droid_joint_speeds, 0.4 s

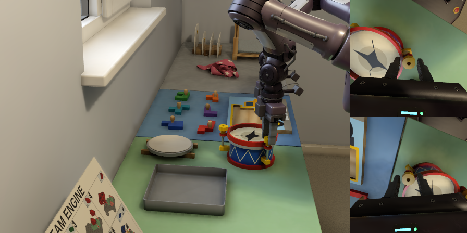R joints 105 43 -118 122 -69 0 -52, 383 -160 114, 0 1 -100, -62 78 1, 39. L joints 112 7 -119 116 -58 9 52, 340 -4 115, -1 0 -100, -59 81 1, 39. Torso joints 686. Base. Camera 56 1448 745, 35 -86 -36, -92 -38 1

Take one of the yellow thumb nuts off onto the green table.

[-0.12, 0.03, 0.15, 0.00, -0.11, -0.06, 2.03, 0.65, 0.23, -0.13, -0.19, 0.04, 0.28, 0.09, -1.75, 0.65, -0.002, 0.000, 0.000, 0.000]
